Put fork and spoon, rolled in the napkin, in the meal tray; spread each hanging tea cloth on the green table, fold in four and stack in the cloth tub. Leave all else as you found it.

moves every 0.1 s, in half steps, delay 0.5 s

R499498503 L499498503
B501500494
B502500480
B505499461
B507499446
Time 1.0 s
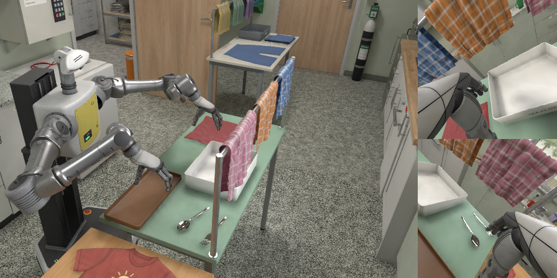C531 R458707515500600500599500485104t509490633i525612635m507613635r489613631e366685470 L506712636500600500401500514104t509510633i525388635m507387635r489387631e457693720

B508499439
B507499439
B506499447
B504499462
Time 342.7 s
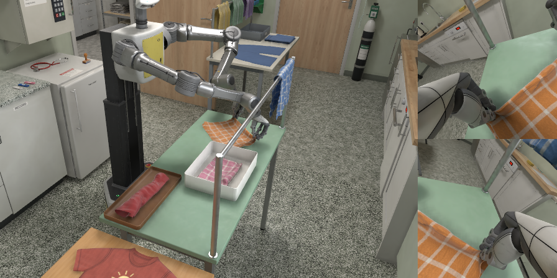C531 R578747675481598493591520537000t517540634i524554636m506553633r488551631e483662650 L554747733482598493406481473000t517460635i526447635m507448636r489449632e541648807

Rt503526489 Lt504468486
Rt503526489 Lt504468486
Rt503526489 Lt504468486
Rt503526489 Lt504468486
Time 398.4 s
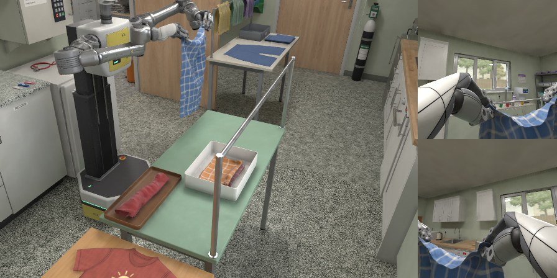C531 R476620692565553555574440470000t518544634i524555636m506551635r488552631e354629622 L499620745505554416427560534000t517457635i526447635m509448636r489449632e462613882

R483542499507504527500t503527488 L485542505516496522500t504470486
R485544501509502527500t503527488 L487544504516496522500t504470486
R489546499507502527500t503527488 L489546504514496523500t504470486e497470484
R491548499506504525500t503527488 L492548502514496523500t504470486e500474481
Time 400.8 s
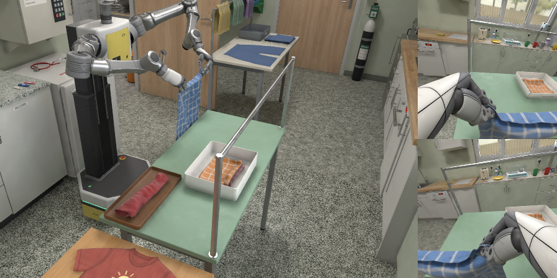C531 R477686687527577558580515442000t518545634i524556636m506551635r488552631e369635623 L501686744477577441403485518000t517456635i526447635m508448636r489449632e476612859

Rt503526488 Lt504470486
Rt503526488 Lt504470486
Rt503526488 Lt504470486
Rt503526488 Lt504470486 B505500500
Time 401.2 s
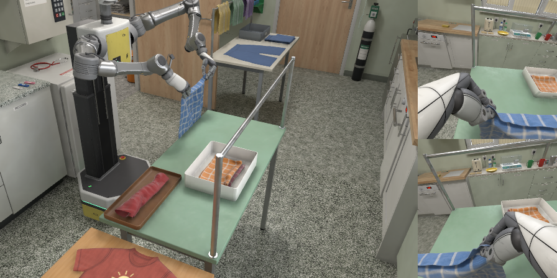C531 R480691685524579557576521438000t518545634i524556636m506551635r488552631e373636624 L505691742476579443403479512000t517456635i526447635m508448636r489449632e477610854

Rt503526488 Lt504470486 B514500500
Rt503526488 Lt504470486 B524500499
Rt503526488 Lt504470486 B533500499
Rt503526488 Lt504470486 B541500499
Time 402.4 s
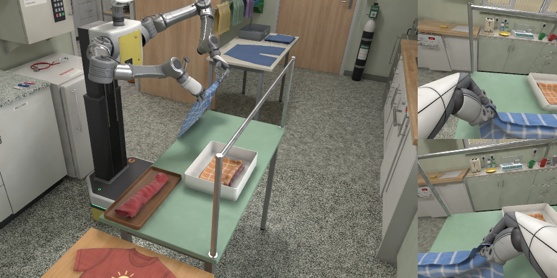C531 R504691675525579556575521438000t518545634i524556636m506551635r488552631e399636613 L528691731476579444403479512000t517456635i526447635m508448636r489449632e503610842

Rt503526488 Lt504470486 B517500500
Rt503526488 Lt504470486
Rt503526488 Lt504470486
Rt503526488 Lt504470486
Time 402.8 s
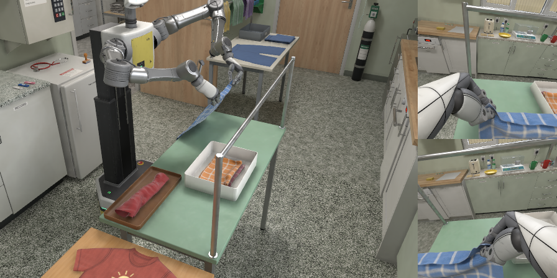C531 R521691667525579557575521438000t518545634i524556636m506551635r488552631e414636606 L546691723475579444403479513000t517456635i526447635m508448636r489449632e520610835

Rt503526488 Lt504470486
Rt503526488 Lt504470486
Rt503526488 Lt504470486
Rt503526488 Lt504470486
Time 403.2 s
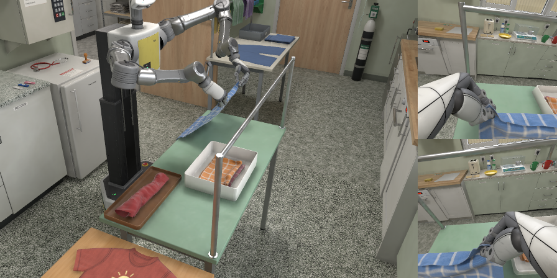C531 R526691664525579557575521438000t518545634i524556636m506551635r488552631e418636604 L551691721475579444403479513000t517456635i526447635m508448636r489449632e524610834

Rt503526488 Lt504470486
Rt503526488 Lt504470486
Rt503526488 Lt504470486
Rt503526488 Lt504470486
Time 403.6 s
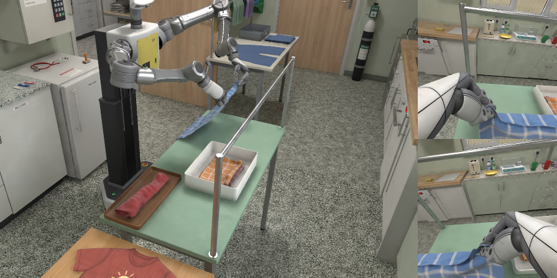C531 R526691664525579556575521438000t518545634i524556636m506551635r488552631e418636604 L550691721475579444403479513000t517456635i526447635m508448636r489449632e524610833

Rt503526488 Lt504470486
R500502500t503526488 L500502500t504470486
R503510501500502500500t503526488 L502510499500498500500t504470486
R508520499498506501500t503526488 L508520498502494499500t504470486
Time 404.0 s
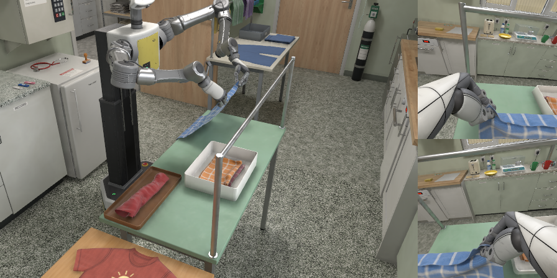C531 R526691664525579556575521438000t518545634i524556636m506551635r488552631e418636604 L550691721475579444403479513000t517456635i526447635m508448636r489449632e524610834

R516532497498508501500t503526488 L515532495502492499500t504470486
R523544493499510503500t503526488 L523542493502490499500t504470486
R529554491497512503500t503526488 L527554491504486501500t504470486
R532556489497514503500t503526488 L530558490504484501500t504470486e522540463
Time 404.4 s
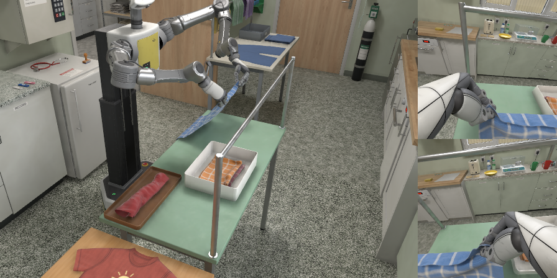C531 R526691664525579556575521438000t518545634i524556636m506551635r488552631e419637604 L551691721476579444403479513000t517456635i526447635m508448636r489449632e524611833

R534558489497516503500t503526488 L532558488504484499500t504470486e521542455
R536556488496516501500t503526488 L536556486504484499500t504470486e519540456
R536556488496514501500t503526488 L536556486504484499500t504470486e518548458
R538554488497514503500t503526488 L537554486504486499500t504470486e517562467
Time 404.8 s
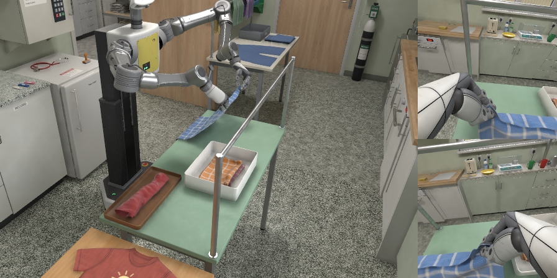C531 R530699663527580554571522433000t518545634i524556636m506551635r488552631e424643605 L555699719479580444402479507000t517456635i526447635m508448636r489449632e527617829

R538554488497516503500t503526488 L537552486504486499500t504470486
R540552487496516501500t503526488e545534528 L539552485504484499500t504470486
R541552484496516501500t503526488 L541552483504484499500t504470486
R543548482496516501500t503526488 L541550483504484499500t504470486
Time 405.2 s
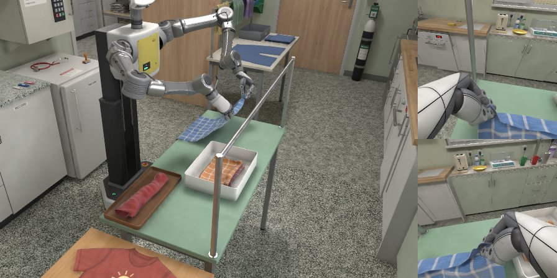C531 R538711660531581549563521426000t518545634i524556636m506551635r488552631e431652609 L562711717485582444402479495000t517456635i526447635m508448636r489449632e531626821

R543550482497516503500t503526488 L543548482504482499500t504470486
R543548484496518501500t503526488 L543546482503482497500t504470486
R545546483496520501500t503526488 L544546479503480497500t504470486e501546439
R547544483496520499500t503526488 L546544479503480497500t504470486e498544435
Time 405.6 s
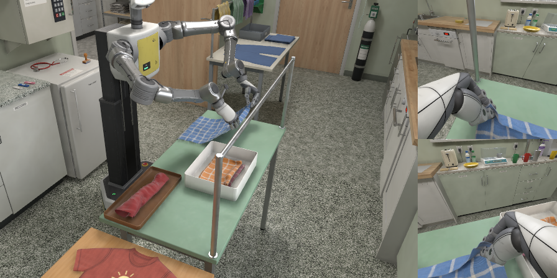C531 R547723657534583545555521419000t518545634i524556636m506551635r488552631e439659614 L571723713491583445404479484000t517456635i526447635m508448636r489449632e534636814

R548540480496520499500t503526488 L548542478503478497500t504470486e494544435
R546538481496520499500t503527488 L546536481503480495500t504470486e493544433
R541532483496518499500t503527488 L541532483501482496500t504470486
R534526487496516499500t503527488 L533524485501486497500t504470486
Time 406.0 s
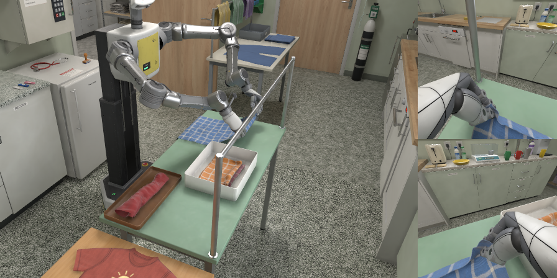C531 R556733653537584539545520413000t518545634i524556636m506551635r488552631e447666621 L580733709497585447406480473000t517456635i526447635m508448636r489449632e534645803

R524516490496512499500t503526487 L524516490502488499500t504470486
R515508495t503526487 L515508493t504470486
Rt503527487 Lt504470486
R498498501500502500500t503527488 Lt504470486
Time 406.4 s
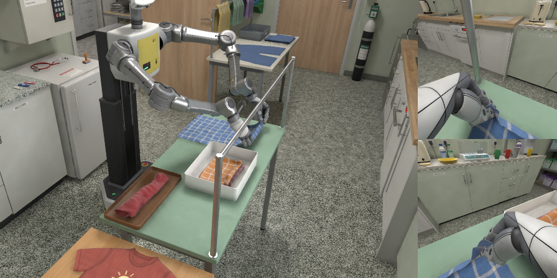C531 R567742649541585532533519407000t518545634i524556636m506551635r488552631e456672630 L591742705506586449410482460000t517456635i526447635m508448636r489449632e533653792

Rt503527488 L497496503499498498500t504470486
Rt503527488 Lt504470486
Rt503527487 Lt504470486
Rt503527487 Lt504470486
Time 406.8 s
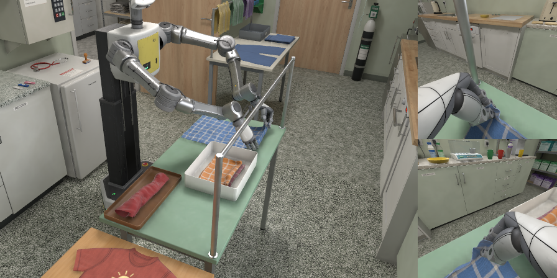C531 R572746646543586527527517405000t518545634i524556636m506550635r488552631e459675635 L596746702509586450413482454000t517457635i526447635m508449636r489449632e532657787

Rt503527487 Lt504470486
Rt503527487 Lt504470486
Rt503527487 Lt504470486
Rt503527487 Lt504470486
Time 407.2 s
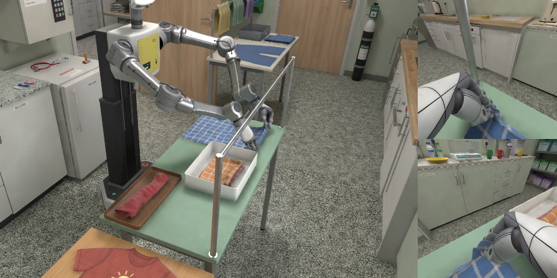C531 R572746646543586527526517405000t518545634i524556636m506550635r488552631e459675635 L596746703510586450413483453000t517457635i526447635m508449636r489449632e532657787

R500498500t503527487 L500498500t504470486
R502498499t503527487 L502500499t504470486
R506500498t503527487 L506502498t504470486
R509504495t503527487 L510504497t504470486
R513504494t503527487 L511504496t504470486
R513504496t503527487 L513506496t504470486
R511504496t503527487e515500520 L511504496t504470486
R507504496t503527487 L508502498t504470486
R504500499t503527487 L504500499t504470486
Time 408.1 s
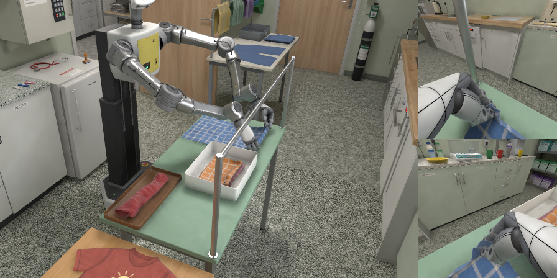C531 R573746646543586527526517405000t518545634i524556636m506550635r488552631e460675636 L597746702510586450413483453000t517457635i526447635m508449636r489449632e532658786

Rt503527487 Lt504470486
Rt503527487 Lt504470486
Rt503527487 Lt504470486
Rt503527487 Lt504470486
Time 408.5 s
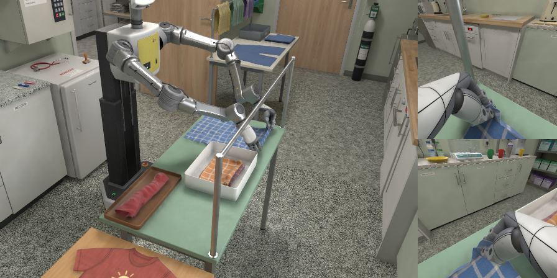C531 R576748645543586527526517405000t518545634i524556636m506550635r488552631e462675638 L600748701510586450413483453000t517457635i526447635m508449636r489449632e531660783

R498498501t503526488i496481492 Lt504470486i495517492
Rt501516493i498490496m500501499r500507501 L498498501t502481492i497507497m499500498r500493501
R497498499t498493499i500511500m501516501r500518502 Lt498505498i500488501m499483500r500482501
R499496498t495474500i501526500m501534503r500529500 L500496500t496522500i501475501m500475500r500471502
R501496497t495470500i500527499m500528500r500522500 Lt495530500i501472499m500472501r500472500
R501494497i499520499m499516499r500512498 L502494499i499478499m498484500r500484498
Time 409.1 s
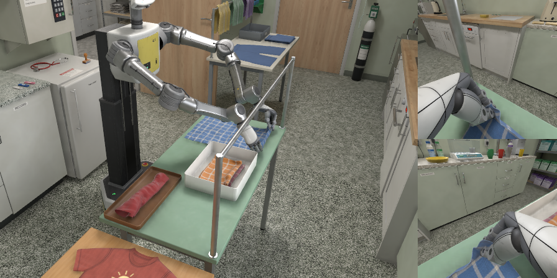C531 R576748644543586527526517405000t518545634i525556636m506550635r488552631e463676639 L601748701510586450413483453000t517457635i526447635m508449636r489449632e531660783

R501494497t498491500m499507498r500508499 L502494499t498511500i499490499m498489500r500493498
R503494495 L502494499t500502500
R503494495i500501500m500503500 L502494499m500497500
R501492496 L502494499
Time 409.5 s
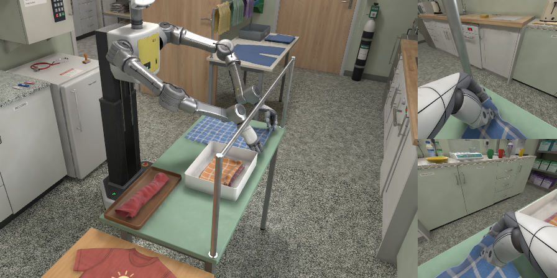C531 R577748644543586527526517405024t516532634i526571636m507573637r488573633e463676639 L601748700511586450413483453020t516467634i525431637m508430636r488427633e531660782

R501492497 L502492499
R501492496 L500492500
R501492496 L500492500
R499490496 L500494500
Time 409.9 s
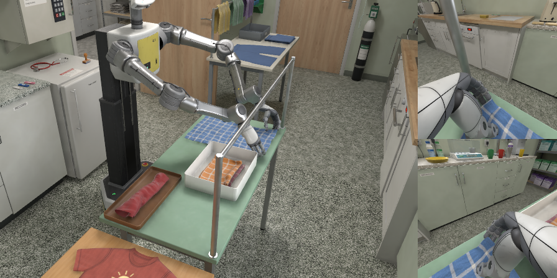C531 R578747643543586527526517405052t513517634i524584635m506585635r488584631e464675640 L602747700510586450413483453052t513484634i525415636m506415636r488415631e530660781

R499492498 L500494500e495498485
R499494498 L499494503e496498489
L499494503
R496496501
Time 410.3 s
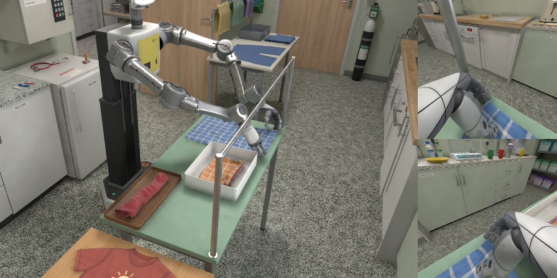C531 R579746642543586527526517405052t513517634i525585635m506585635r488585631e464675640 L603746699511586450413483453052t513483634i525415636m506415636r488415631e530660781

hold
L496496501
hold
hold
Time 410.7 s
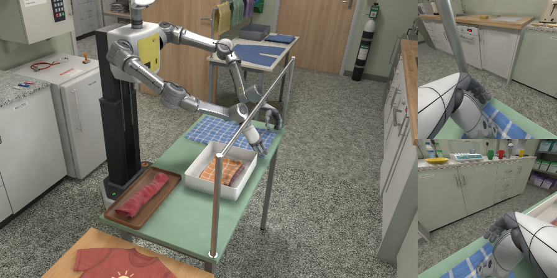C531 R579745641543586527526517405052t513517634i525585635m506585635r488585631e464674640 L603745699511586450413483453052t513483634i525415636m506415636r488415631e530659780

R496490501497496499500 L496490501503504497500
R497482503494494500500 L496482501504506494500
R495472504487490500500 L494472502508510491500
R492466507484486501500 L491466505511514490500
R485468507482480504500 L485468507515520489500
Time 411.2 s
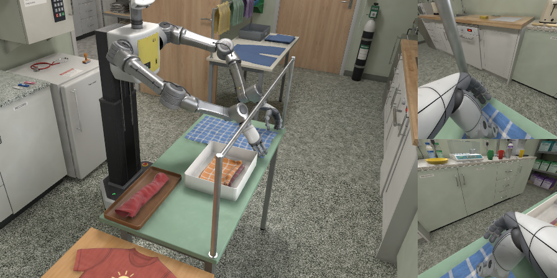C531 R579745641543586527526517405052t513517634i525585635m506585635r488585631e464674640 L603745699511586450413483453052t513483634i525415636m506415636r488415631e530659780

R480472511481476506500e499470485 L479472507518524490500
R471478516482474508500 L470478512518526492500
R464480518482474508500 L461480515519526494500e504464513
R454484521482474508500 L453484517519526494500e503464516
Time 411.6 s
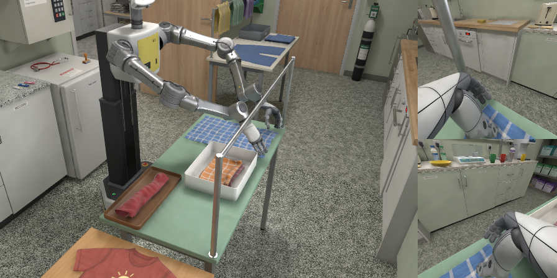C531 R579742641542587524531511406052t513517634i525585635m506585635r488585631e463671637 L603742699512587453410489457052t513483634i525415636m506415636r488415631e531655782

R447486526482472508500 L447486519519528494500e506468517
R444490527482472510500 L444490522519528494500e502470520
R445492526484472509500 L444492522519528494500
R445494526485472511500 L444496522518528496500
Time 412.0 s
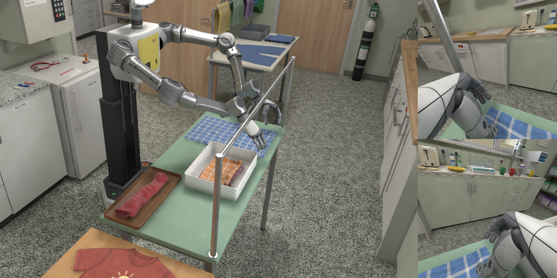C531 R574737643535592518546500411052t513517634i525585635m506585635r488585631e460665632 L598737701511592462404500472052t513483634i525415636m506415636r488415631e533648786

R445500526487472513500 L442502521518528498500e500474513
R444502527488472514500 L442502521517528501500e499470509
R441506526490472514500 L440504522518528503500
R437508527490470514500 L438508522518528503500
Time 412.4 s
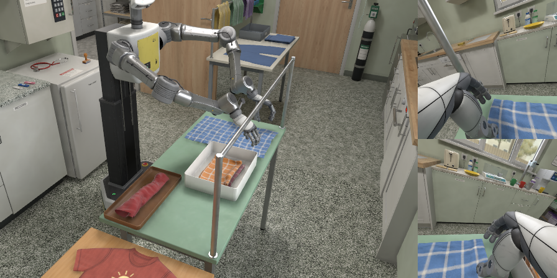C531 R563735648526596511562492422052t513517634i525585635m506585635r488585631e455660626 L588734706510596473401508492052t513483634i525415636m506415636r488415631e534640790

R435512527490470516500e485480486 L433512522518528503500
R439512526492474513500e491480490 L435514521516526503500
R447512524493478511500 L443512519513522502500
R457510518495484510500 L456512514511518503500e502512508
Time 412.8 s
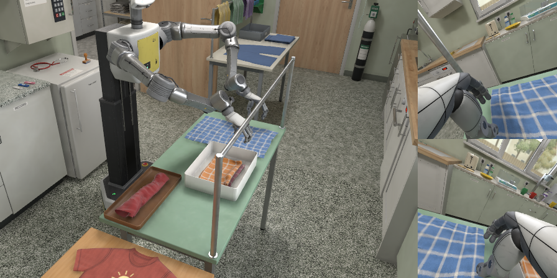C531 R552735653516598506577491437052t513517634i525585635m506585635r488585631e451656621 L576735710507598484401509513052t513483634i525415636m506415636r488415631e534634794

R468508512496488508500 L470508510507512502500e502516514
R484504507 L484504507504506501500e502512506
R493502504
hold
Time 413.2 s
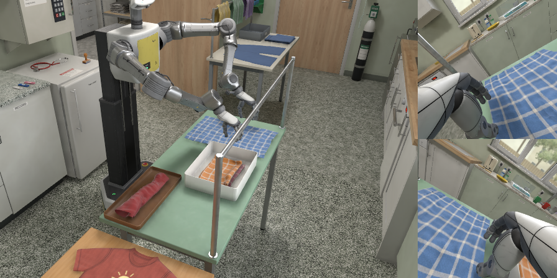C531 R539738658507600501589495454052t513517634i525585635m506585635r488585631e447652618 L563738715504600494405505532052t513483634i525415636m506415636r488415631e533632795

hold
R498504501 L499504503
R498510501 L498510501
R496520501 L498520501
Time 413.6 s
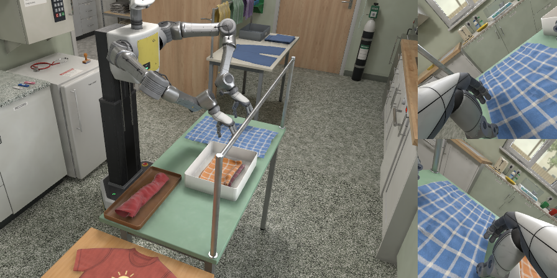C531 R533739660503600499592497461052t513517634i525585635m506585635r488585631e446652617 L558739717503600499408503539052t513483634i525415636m506415636r488415631e534633797

R496526501 L497526499
R496534499501500502500 L497534499501500502500
R497538499 L498538501e501534489
R497536499 L498536501e501532489
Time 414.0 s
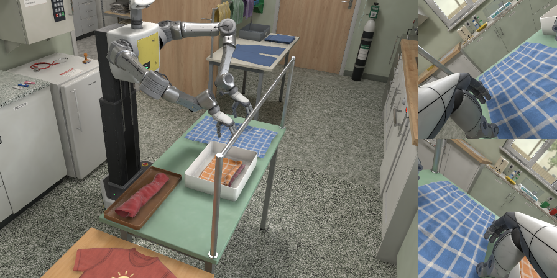C531 R533740660503600499592497460052t513517634i525585635m506585635r488585631e446653617 L558740717503600499408503539052t513483634i525415636m506415636r488415631e534634797

R499530503 L498530501e501530489
R499522503 L499522503e500526494
R499514503 L499516503e499518496
R498506501 Le499512498
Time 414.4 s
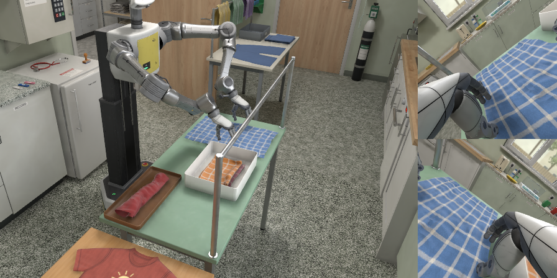C531 R533746660502600500592498460052t513517634i525585635m506585635r488585631e447658618 L558746716502600500408502539052t513483634i525415636m506415636r488415631e534640796

hold
hold
hold
Rt500502500i500498500m500499500r500498500 Lt500498500i500502500m500502500r500502500
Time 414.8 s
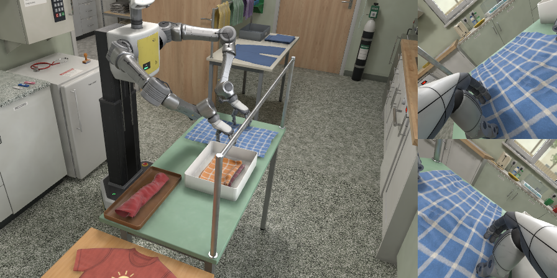C531 R533752660502600500592498460053t513516634i525585635m506585635r488585631e447661619 L558752716502600500408502539052t513483634i525415636m506415636r488415631e534644795

Rt501505500i500495500m500495500r500495500 Lt501495500i500505500m500505500r500505500
Li500505500
Ri500495500m500495500r500495500 Li500505500m500505500r500505500
Rt501505500i500495500m500495500r500495500 Lt501495500i500506500m500505500r500505500
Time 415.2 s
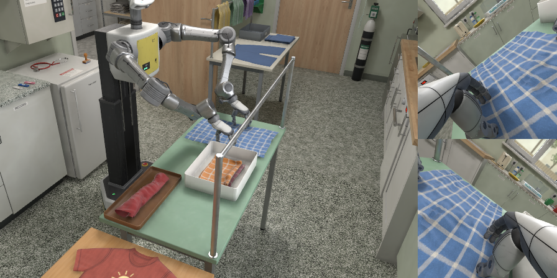C531 R533752660501600500592499461052t513517634i525585635m506585635r488585631e447661619 L558752716502600500408502539052t513483634i525415636m506416635r488415631e534644795

Rr500495500 Lm500505500r500505500
Ri500495500m500496500r500495500 Lt501495500i500506500m500505500r500505500
Rt501505500i500495500m500496500r500495500 Lt501495500i500506500m500505500r500505500
R497506499t501505500m500496500r500495500 Lt501494500i500506500m500505500r500505500
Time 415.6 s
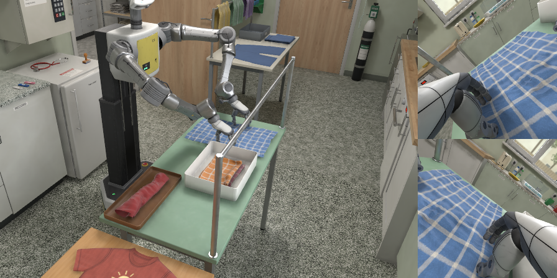C531 R533752660501600500592499461046t513518634i525580635m506581635r488580631e447661619 L558752716502600500408502539046t513482634i525420636m506420635r488419631e534644795

Rt501506500i500495500m500496500r500495500 Lt501494500i500506500m500505500r500505500
Rt501506500i500495500m500496500r500495500 Lt501494500i500506500m500505500r500505500
Rt501506500i500495500m500496500r500495500 Lt501493500i500506500m500505500r500505500
Rt501506500i500495500m500496500r500495500 Lt501493500i500506500m500505500r500505500
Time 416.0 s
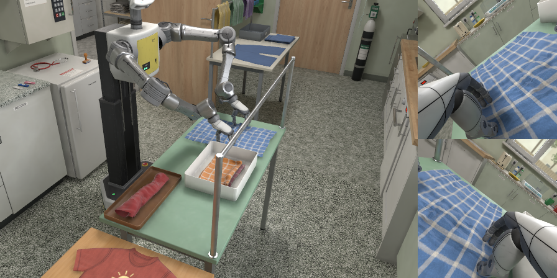C531 R533752660501600500592499461040t513519634i525575635m506576635r488574631e447661619 L558752716502600500408501539038t513480634i525426636m506426635r489426631e534644795

Rt501506500i500495500m501496500r500495500 Lt501493500i500507500m500505500r500506500
Rt501506500i500495500m501496500r500495500 Lt501492500i500507500m500505500r500506500
Rt501507500i500495500m500495500r500495500 Lt501492500i500507500m500505500r500506500
Rt501507500i500495500m500495500r500495500 Lt501492499i500507499m500505500r500506500
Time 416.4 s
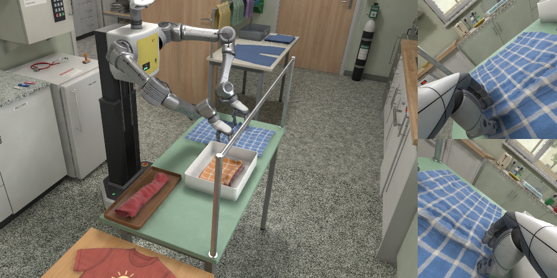C531 R533752660501600500592499461031t514522634i525569635m506571635r488568631e447661619 L558752716502600500408502539029t514477635i525433636m506432635r489432632e534644795

Rt501507500i500495500m500495500r500495500 Lt502491500i500507499m500505500r500506500
Rt501507500i500495500m500495500r500495500 Lt501492500i500506499m500505500r500506500
Rt501507500i500494500m500495500r500495500 Lt501492500m500505500r500506500
Rt501507500i500494499m500495500r500495500 Lt501495499m500506499
